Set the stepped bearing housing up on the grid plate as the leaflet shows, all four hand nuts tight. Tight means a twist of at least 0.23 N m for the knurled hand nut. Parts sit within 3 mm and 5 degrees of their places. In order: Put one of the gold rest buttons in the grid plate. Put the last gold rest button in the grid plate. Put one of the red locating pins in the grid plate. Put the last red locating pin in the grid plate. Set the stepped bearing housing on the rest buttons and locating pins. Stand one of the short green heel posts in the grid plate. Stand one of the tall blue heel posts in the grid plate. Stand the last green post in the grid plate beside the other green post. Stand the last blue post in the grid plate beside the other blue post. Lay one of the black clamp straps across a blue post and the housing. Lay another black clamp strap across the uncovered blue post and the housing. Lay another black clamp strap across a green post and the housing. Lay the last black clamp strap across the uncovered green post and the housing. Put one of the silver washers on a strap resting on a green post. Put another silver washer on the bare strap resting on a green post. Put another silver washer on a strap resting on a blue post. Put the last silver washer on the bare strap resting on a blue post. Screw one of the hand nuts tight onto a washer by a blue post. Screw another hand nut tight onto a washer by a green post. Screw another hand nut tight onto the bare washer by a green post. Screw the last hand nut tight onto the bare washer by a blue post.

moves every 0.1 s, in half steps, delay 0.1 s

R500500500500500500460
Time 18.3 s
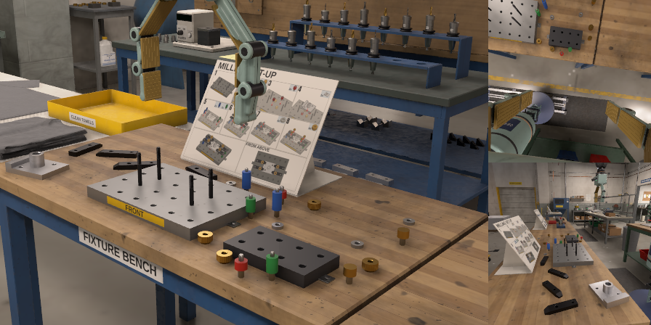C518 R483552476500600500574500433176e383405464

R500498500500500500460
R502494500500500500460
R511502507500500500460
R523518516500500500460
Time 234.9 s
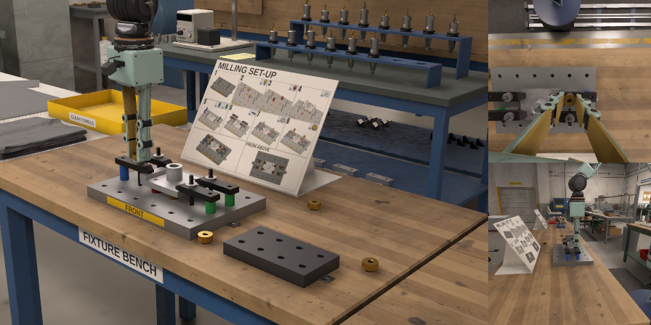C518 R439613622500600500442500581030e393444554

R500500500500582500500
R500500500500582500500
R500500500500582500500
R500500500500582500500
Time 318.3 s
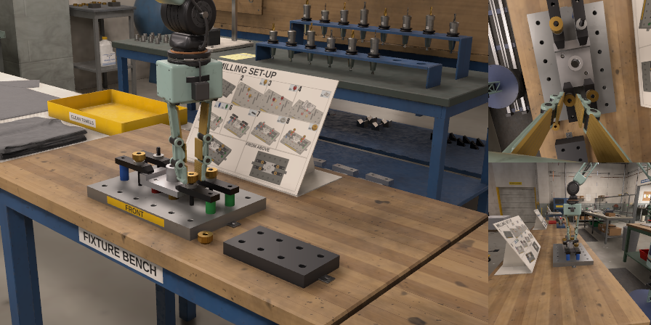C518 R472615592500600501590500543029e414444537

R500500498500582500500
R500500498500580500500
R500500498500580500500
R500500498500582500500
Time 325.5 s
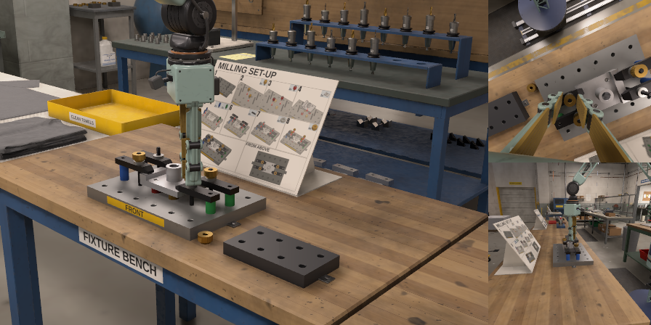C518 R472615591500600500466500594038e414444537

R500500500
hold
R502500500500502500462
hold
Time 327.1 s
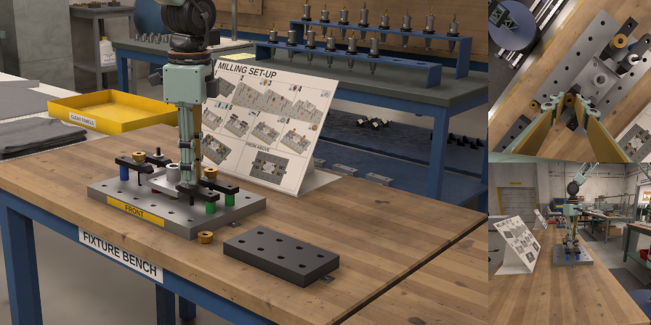C518 R472615592500600500520500598029e414444537

R500500498500582500500
R500500498500582500500
R500500500500582500500
R500500500500580500500
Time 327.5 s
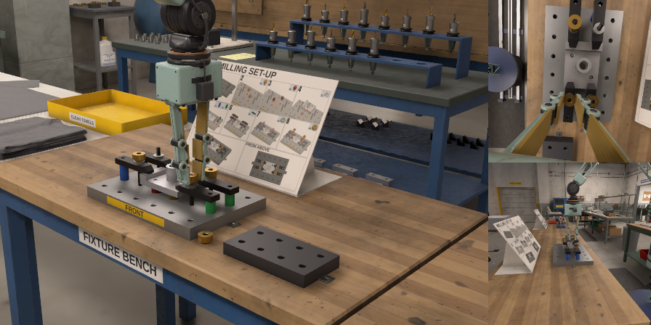C518 R472616592500600500578500562029e414444537

R500500498500580500500
R500500498500582500500
R500500498500582502500
R500500500500582500500
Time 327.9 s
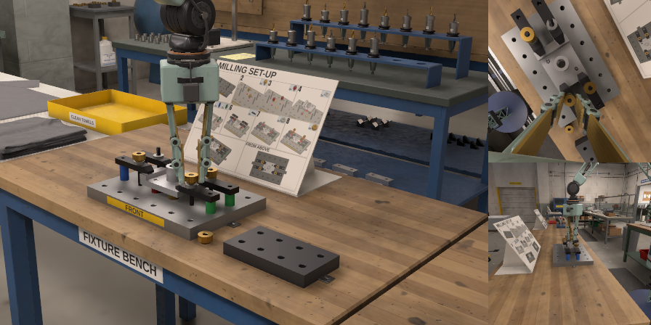C518 R472616592500600500600500506029e414444537

R500500498500582500500
R500500498500582502500
R500500498500582500500
R500500498500580500500
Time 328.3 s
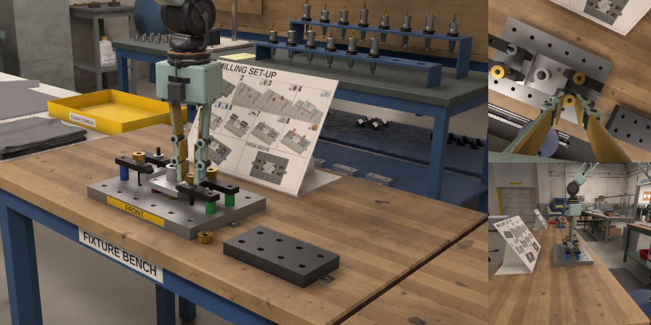C518 R472616592500600500589500454029e414444537

R500500500500580500500
R500500498500582500500
R500500498500582500500
R500500498500582500500
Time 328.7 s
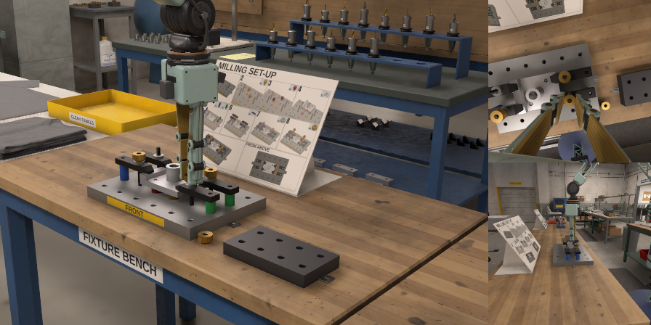C518 R472616592500600500539500408029e414444537

R500500498500582500500
R500500498500582500500
R500500498500582500500
R500500498500582500500
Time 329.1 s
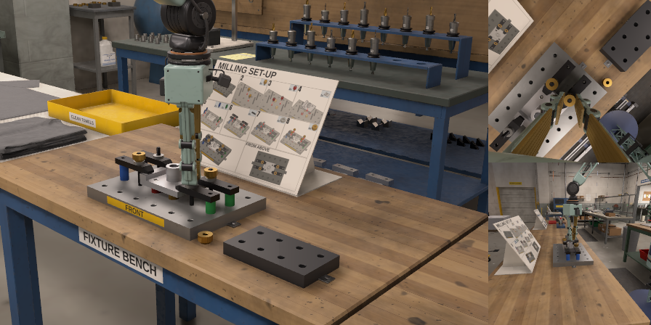C518 R472616592500600500479500402029e414444537

R500500498500582500500
R500500498500580500500
R500500498500582500500
R500500498500582500500
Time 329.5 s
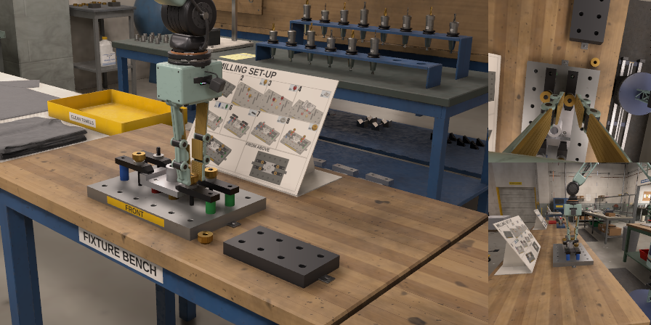C518 R472616592500600500427500432029e414444537

R500500498500582500500
R500500498500582500500
R500500498500582500500
R500500498500582500500
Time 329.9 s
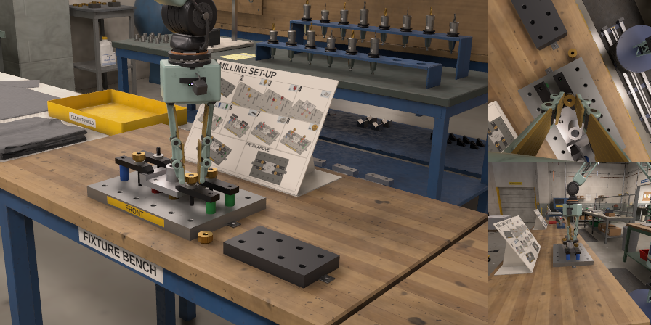C518 R472616592500600500401500487029e414444537

R500500498500582500500
R500500498500578500500
R500500498500550500500
R500500498500518500500
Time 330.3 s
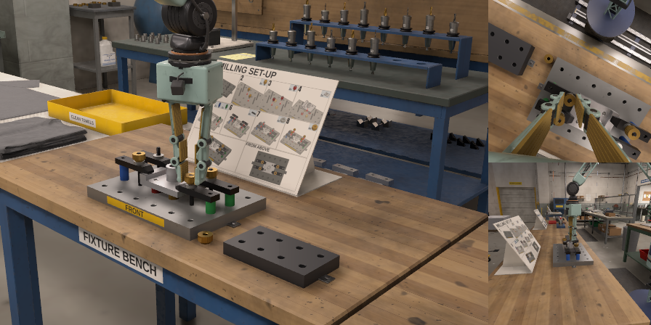C518 R472616592500600500408500539029e414444537

hold
hold
R500500498500500500510
R500500498500500500509
hold
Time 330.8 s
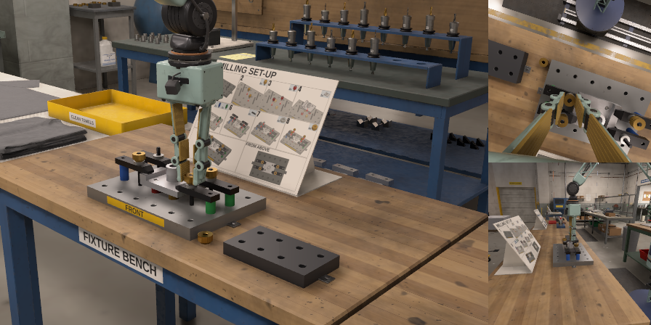C518 R472616592500600500415500553029e414444537

hold
R500498500
hold
R500500500500484500500
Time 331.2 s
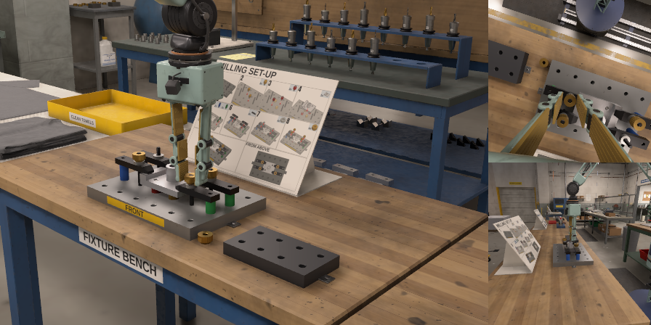C518 R472616591500600500415500553038e414444537

R500500500500452500500
R500500500500426500500
R500500500500418500500
R500500500500418500500
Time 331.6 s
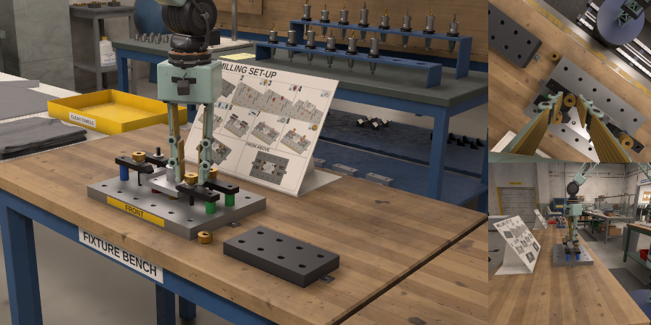C518 R472616591500600500401500517038e414444537

R500500500500418500500
R500500500500418500500
R500500500500420500500
R500500500500420500500
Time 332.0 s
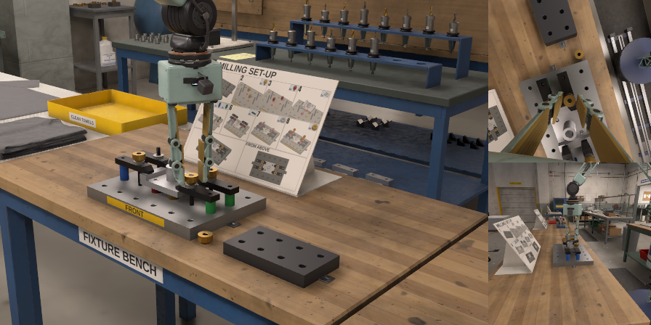C518 R472616591500600500407500464038e414444537

R500500500500418500500
R500500500500418500500
R500500500500418500500
R500500500500418500500
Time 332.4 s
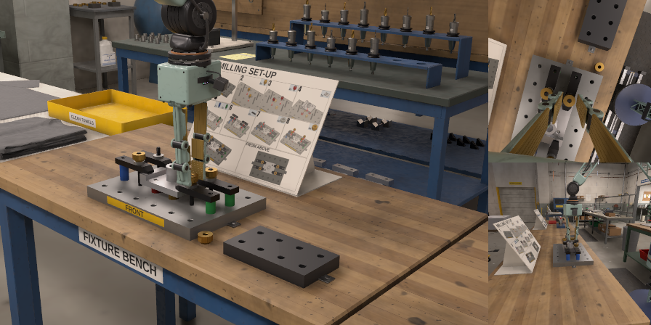C518 R472616591500600500445500417038e414444537

R500500500500418500500
R500500500500420500500
R500500500500420500500
R500500500500418500500
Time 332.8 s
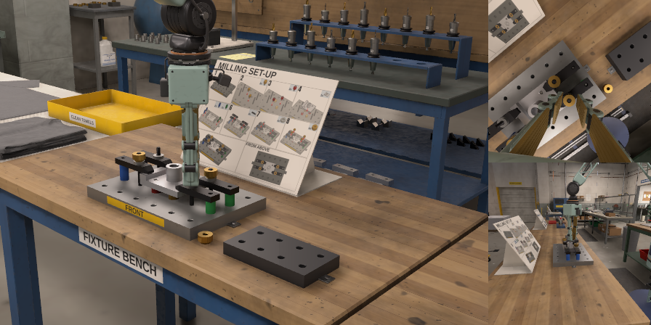C518 R472616591500600500510500401038e414444537

R500500500500418500500
R500500500500420500500
R500500500500420500500
R500500500500418500500
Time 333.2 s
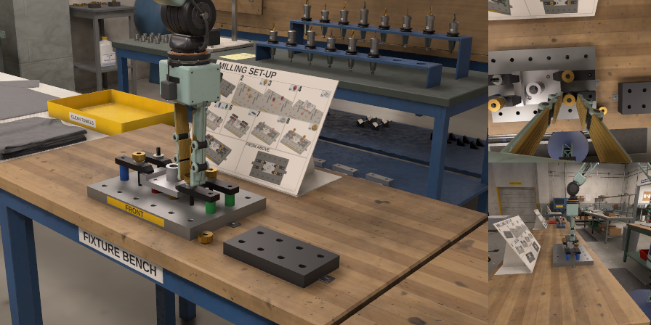C518 R472616591500600500566500425038e414444537

R500500500500418500500
R500500500500418500500
R500500500500418500500
R500500500500418500500
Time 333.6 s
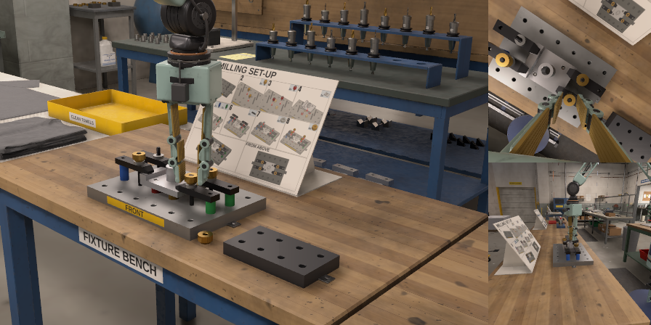C518 R472616591500600500597500477038e414444537

R500500500500420500500
R500500500500420500500
R500500500500418500500
R500500500500418500500
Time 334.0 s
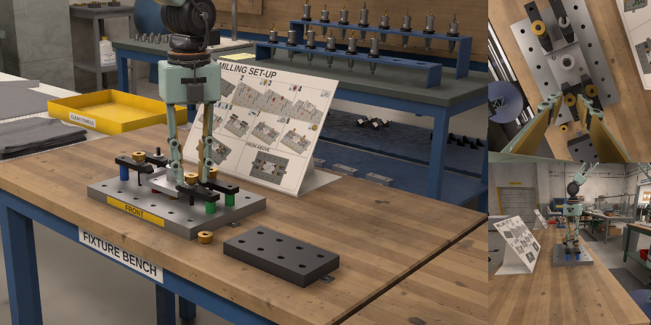C518 R472616591500600500596500529038e414444537

R500500500500418500500
R500500500500420500500
R500500500500418500500
R500500500500418500500
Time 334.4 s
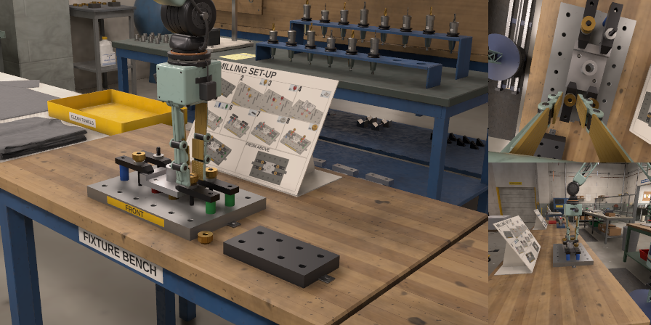C518 R472616591500600500555500584038e414444537

R500500500500420500500
R500500500500420500500
R500500500500418500500
R500500500500418500500
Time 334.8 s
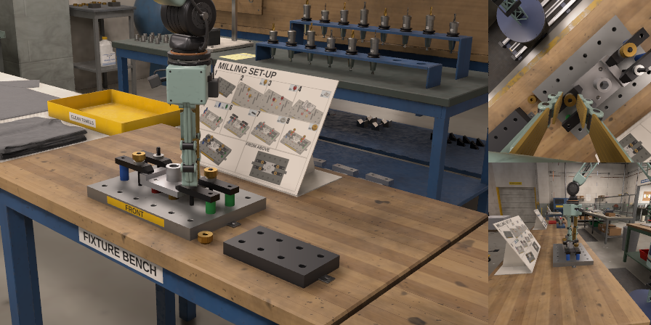C518 R472616591500600500497500600038e414444537

R500500500500422500500
R500500500500450500500
R500500500500482500500
hold
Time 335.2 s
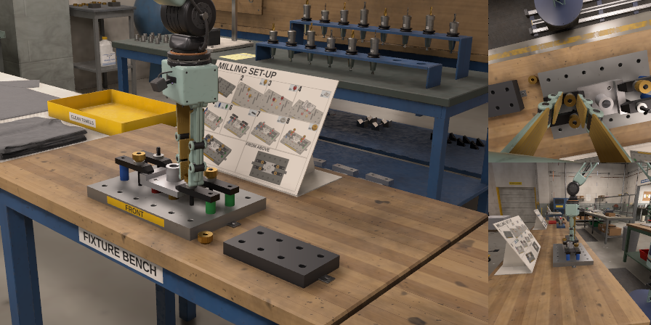C518 R472616591500600500453500588038e414444537

R500500500500500500462
hold
hold
hold
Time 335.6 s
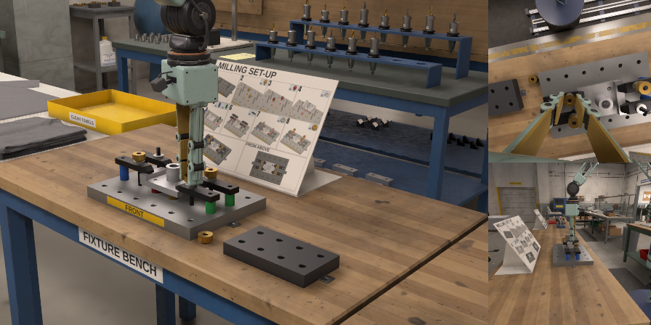C518 R472616592500600500452500588030e414444537

R500500500500504500500
R500500500500532500500
R502500500500564500500
R502500500500578500500
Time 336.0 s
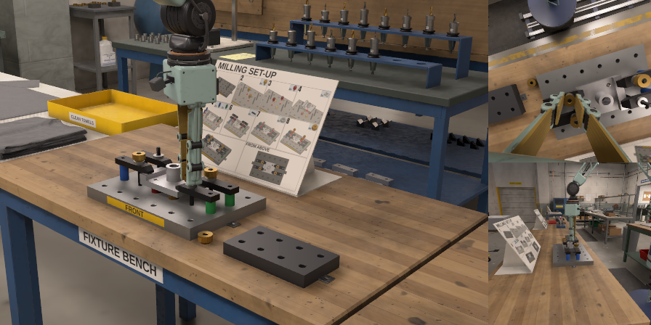C518 R472616592500600500467500594029e414444537

R502500499500582500500
R502500499500582500500
R500500498500582500500
R500500498500582500500
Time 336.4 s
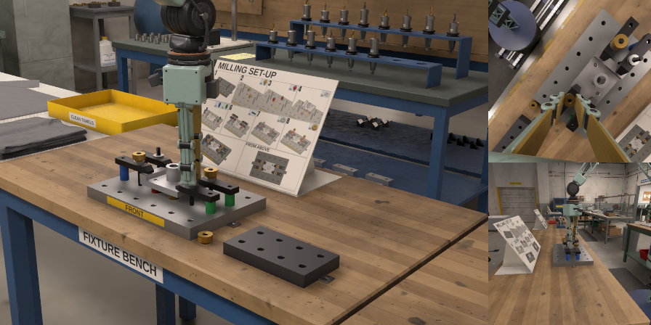C518 R472616592500600500527500596029e414444537

R500500498500582500500
R500500498500582500500
R500500498500582500500
R500500498500582500500
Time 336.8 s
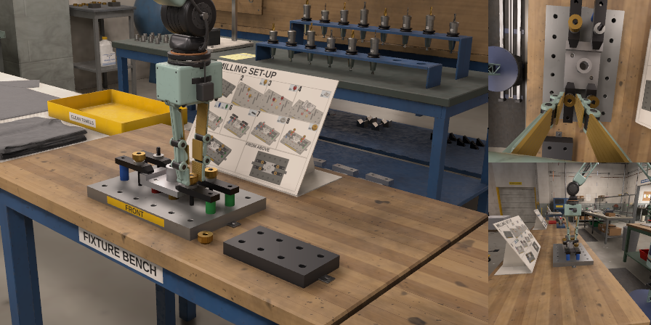C518 R472616592500600500578500563029e414444537

R500500498500582500500
R500500498500582500500
R500500498500582500500
R500500498500582500500
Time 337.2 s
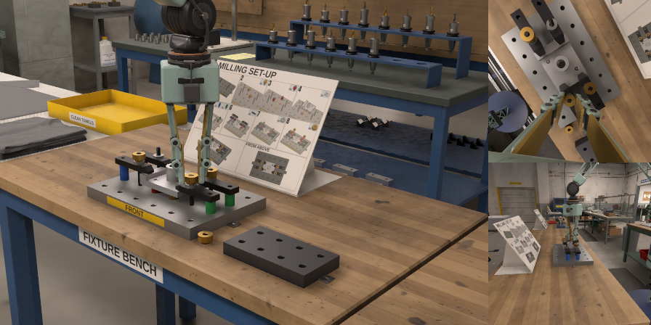C518 R472616592500600500600500507029e414444537

R500500498500582500500
R500500498500582500500
R500500498500584500500
R500500498500582500500
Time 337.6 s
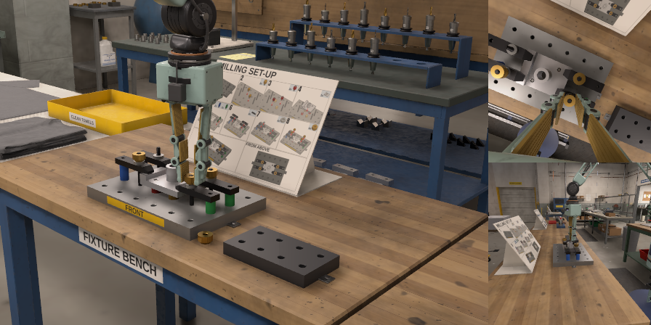C518 R472616592500600500585500448029e414444537

R500500498500582500500
R499500498500582500500
R499500498500582500500
R499500498500582500500
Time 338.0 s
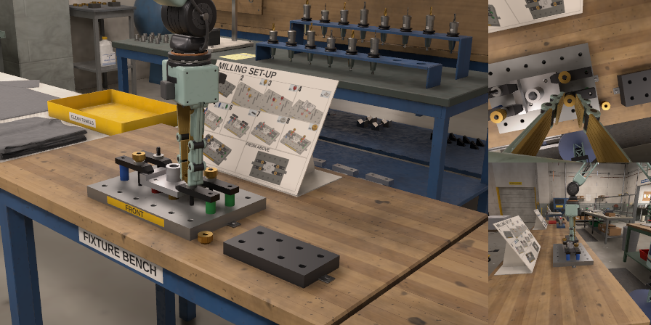C518 R472616592500600500539500408029e414444537

R499500498500582500500
R499500498500582500500
R499500498500582500500
R498500500500582500500
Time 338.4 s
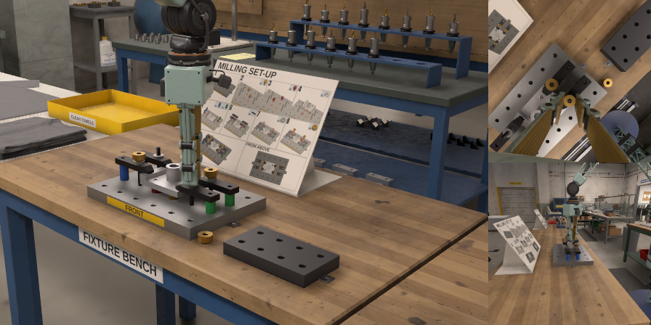C518 R472616592500600500479500402029e414444537

R498500500500582500500
R500500500500582500500
R500500500500582500500
R500500500500580500500
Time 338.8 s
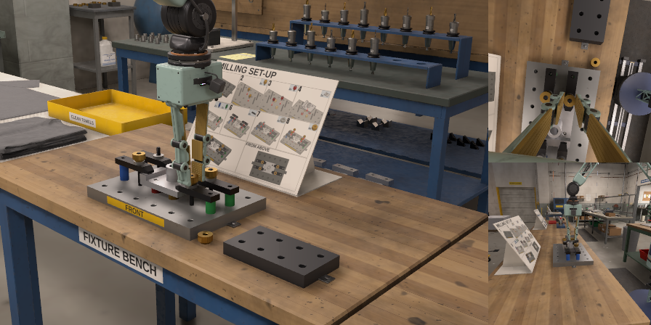C518 R472616592500600500426500432029e414444537

R500500500500580500500
R500500500500582500500
R500500500500582500500
R500500500500582500500
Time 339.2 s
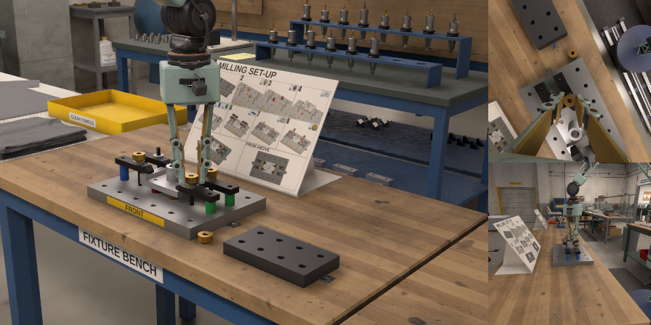C518 R472616592500600500401500487029e414444537

R500500500500582500500
R500500500500582500500
R500500500500566500500
R500500500500534500500
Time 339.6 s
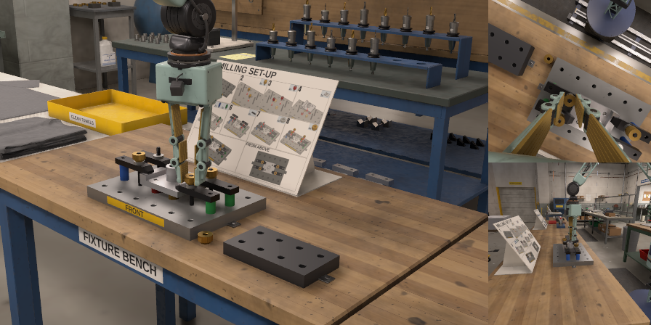C518 R472616592500600500411500545029e414444537

hold
hold
R500500500500500500510
R500500500500500500509
hold
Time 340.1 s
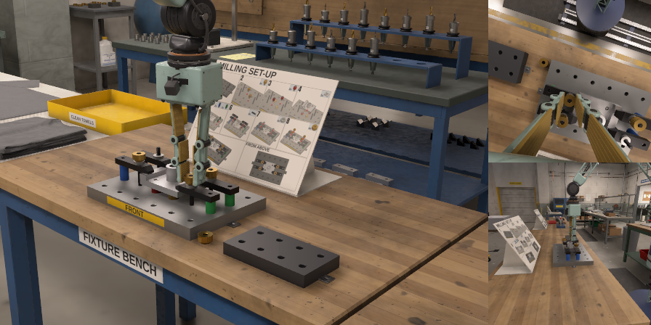C518 R472616592500600500415500553029e414444537

hold
R500498500500496500500
R500500500500468500500
R500500500500436500500
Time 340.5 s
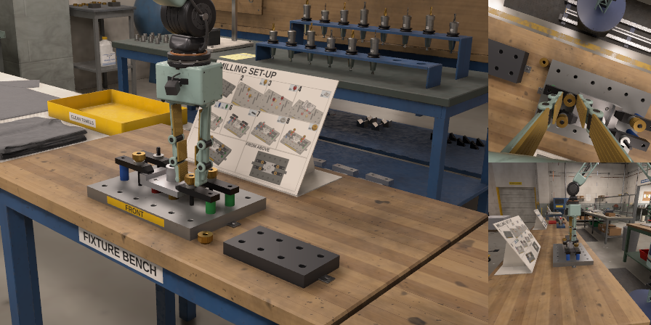C518 R472616592500600500415500552038e414444537

R500500500500422500500
R500500500500418500500
R500500500500418500500
R500500500500418500500
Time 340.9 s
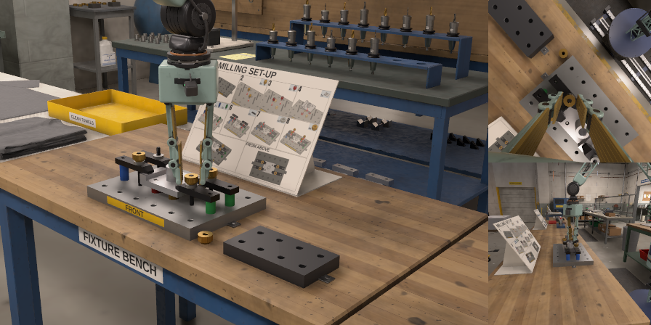C518 R472616592500600500400500494038e414444537

R500500500500418500500
R500500500500418500500
R502500500500420500500
R500500500500420500500
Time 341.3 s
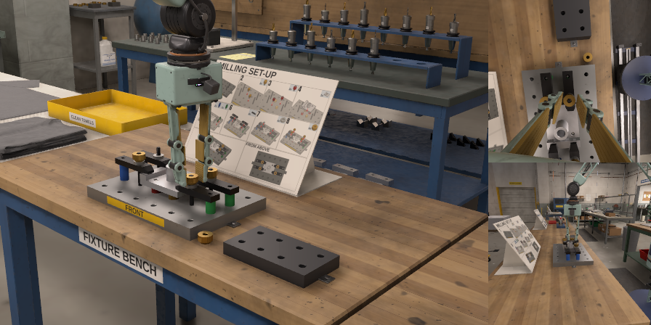C518 R472616592500600500422500437038e414444537

R500500500500418500500
R500500500500418500500
R500500500500418500500
R500500500500418500500
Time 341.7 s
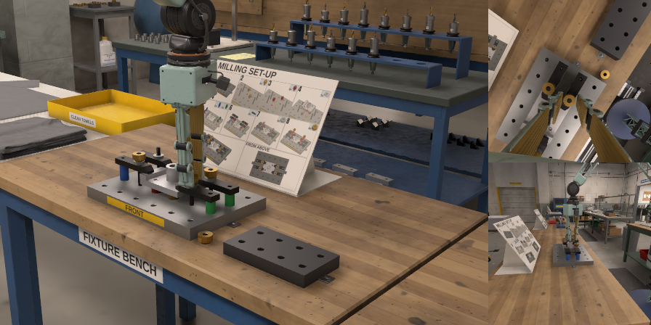C518 R472616592500600500465500406038e414444537

R500500500500420500500
R500500500500420500500
R500500500498418500500
R500500500498418500500
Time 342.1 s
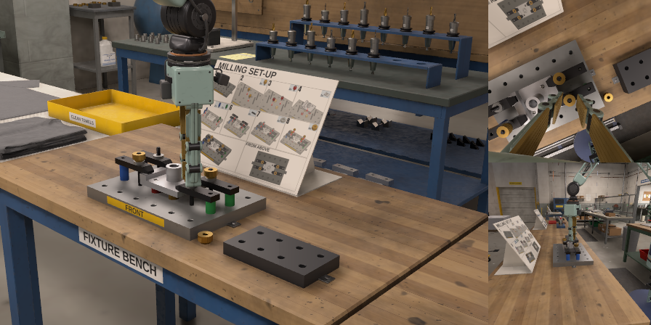C518 R472616592500600500533500405038e414444537

R500500500500418500500
R500500500500418500500
R500500500500418500500
R500500500500420500500
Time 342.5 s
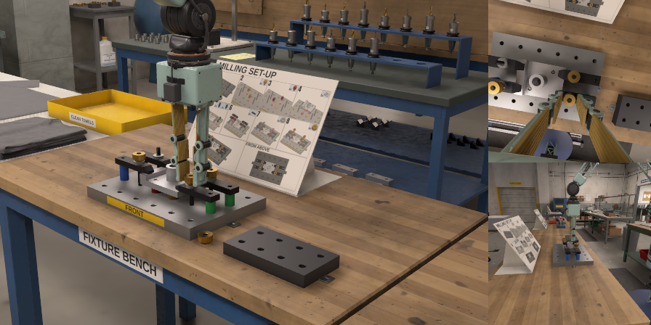C518 R472616592500600500581500442038e414444537

R500500498500420500500
R500498500500418500500
R500500500500418500500
R500500500500418500500
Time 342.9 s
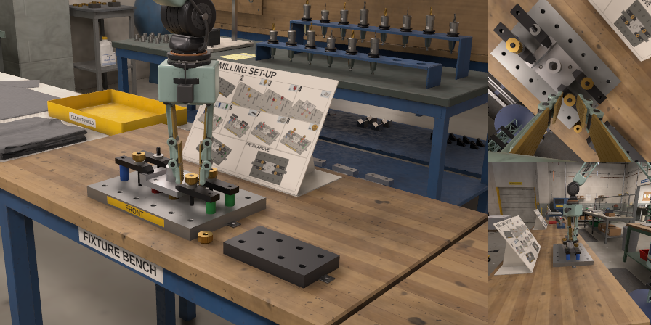C518 R472616592500600500600500500038e414444537

R500500500500420500500
R500500500500420500500
R500500500500418500500
R500500500500418500500
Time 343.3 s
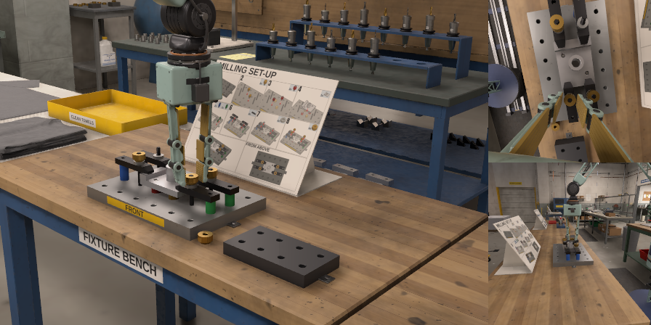C518 R472616591500600500582500557038e414444537

R500500500500418500500
R500500500500420500500
R500500500500420500500
R500500500500418500500
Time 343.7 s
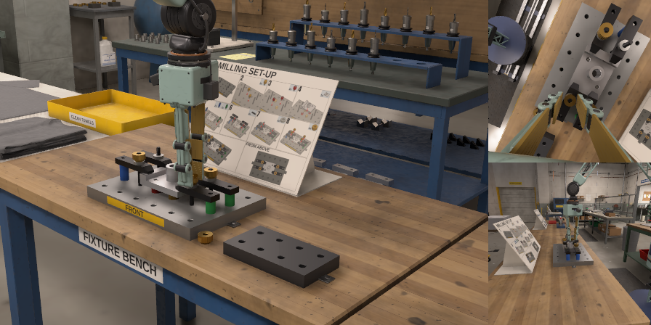C518 R472616591500600500534500594038e414444537

R500500500500418500500
R500500500500418500500
R500500500500420500500
R500500500500434500500
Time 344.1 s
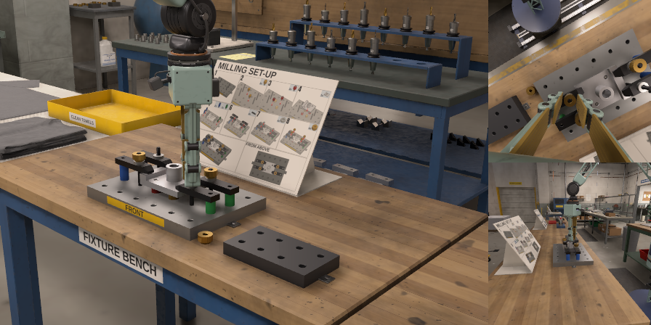C518 R472616591500600500481500598038e414444537

R500500500500466500500
hold
hold
R502500500500500500462
hold
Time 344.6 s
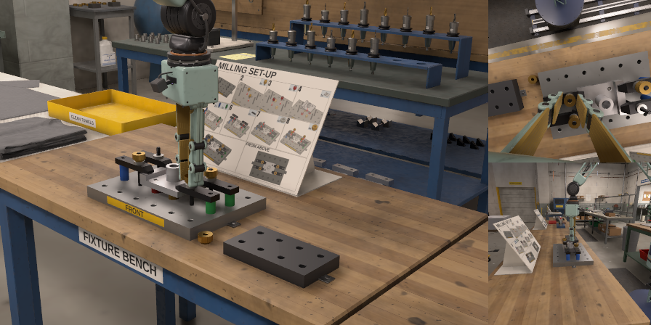C518 R472616591500600500453500588038e414444537

R500500500
hold
hold
hold
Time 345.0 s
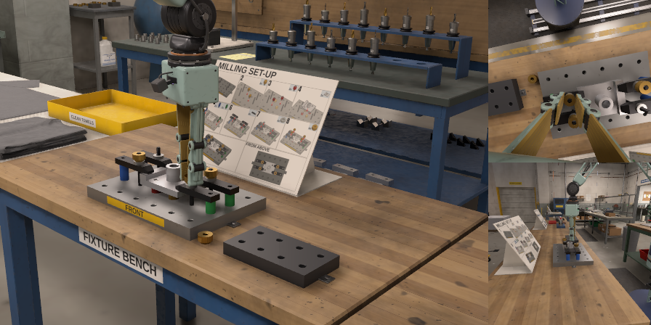C518 R472616592500600500452500588029e414444537

R500500498500516500500
R500500498500548500500
R500500498500572500500
R500500500500580500500
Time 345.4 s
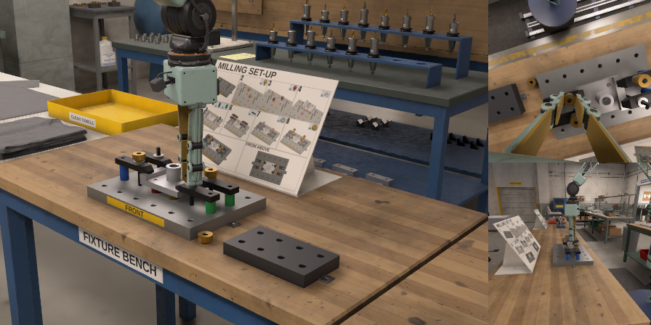C518 R472616592500600500467500594029e414444537

R500500500500582500500
R500500498500582500500
R500500498500580500500
R500500498500580500500
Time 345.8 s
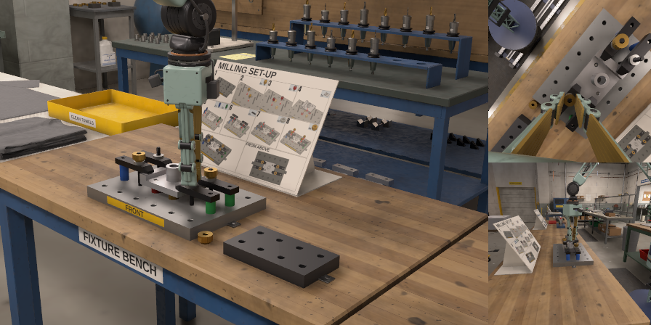C518 R472616592500600500526500597029e414444537

R500500500500580500500
R500500500500580500500
R500500500500580500500
R500500500500580500500
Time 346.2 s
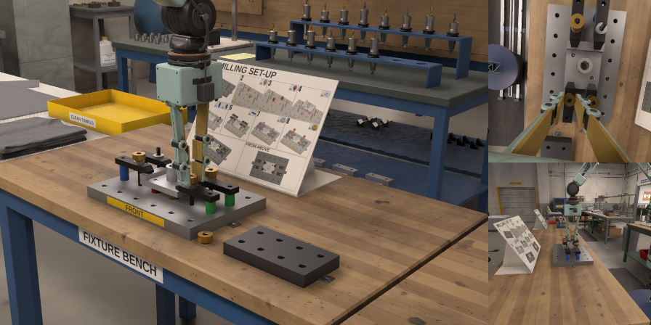C518 R472616592500600500576500565029e414444537

R500500500500582500500
R500500500500582500500
R500500500500580500500
R500500500500580500500
